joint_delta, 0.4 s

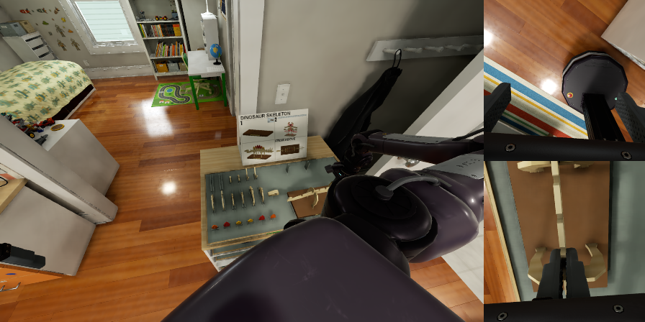R joints 78 115 -115 89 -55 6 4, 151 -645 947, 0 0 -100, 87 -49 0, 4. L joints 146 53 -135 117 -80 29 144, 420 275 1220, 0 0 -100, 0 -100 0, 110. Torso joints 879. Base. Head -40 48. Camera 114 -53 1588, 51 -43 -75, -64 -77 0

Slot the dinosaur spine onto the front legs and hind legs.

R501494491494508503501511 L499499501500500500501500 B500500500 E500500
